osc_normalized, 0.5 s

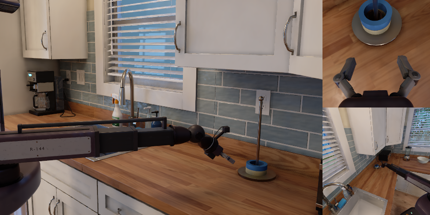R 887 258 81, 75 24 -61, 29 -96 -1, 70. Camera 609 -1057 531, 0 98 -17, 100 1 1

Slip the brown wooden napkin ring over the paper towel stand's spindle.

done
